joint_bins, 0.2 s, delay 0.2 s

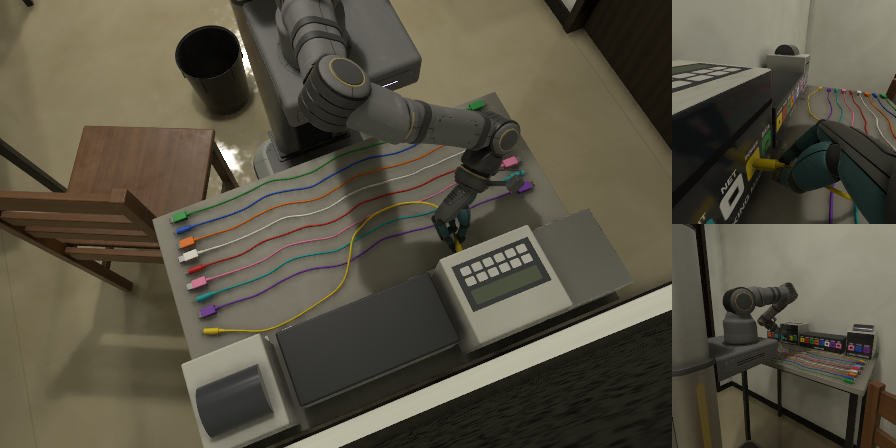R joints 17 77 61 102 61 -99 16, 525 99 54, 67 -4 -74, -7 -100 -1, 0, tips 9 37 103, 14 43 105, 5 38 51. Torso joints 575. Base. Camera 732 -175 974, -34 9 -94, 37 93 -5

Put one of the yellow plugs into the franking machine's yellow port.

129 128 128 129 128 129 129 43 129 122 128 127 134 128 128 128 128 128 128 128 128
